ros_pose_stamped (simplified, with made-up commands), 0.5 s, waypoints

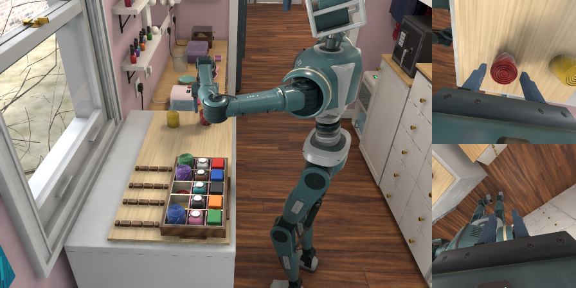R 290 -250 426, 1 0 -100, -1 -100 0, 30. L 467 184 76, 0 -1 -100, 91 42 0, 68. Base. Camera -217 1388 843, 39 -73 -56, -89 -47 0
right_pose: {position: {x: 0.2895, y: -0.2500, z: 0.4256}, orientation: {x: -1.000, y: 0.005, z: -0.003, w: 0.002}}
right_gripper: {position: 0.0304}
left_pose: {position: {x: 0.4668, y: 0.1840, z: 0.0764}, orientation: {x: 0.538, y: 0.843, z: -0.003, w: 0.001}}
left_gripper: {position: 0.0678}
base: {forward: 0.0000, left: 0.0000, turn_left: 0.000}

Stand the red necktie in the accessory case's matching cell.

right_pose: {position: {x: 0.2894, y: -0.2502, z: 0.4256}, orientation: {x: -1.000, y: 0.005, z: -0.003, w: 0.002}}
left_pose: {position: {x: 0.4669, y: 0.1837, z: 0.0700}, orientation: {x: 0.538, y: 0.843, z: -0.003, w: 0.001}}
base: {forward: -0.0001, left: 0.0002, turn_left: 0.000}
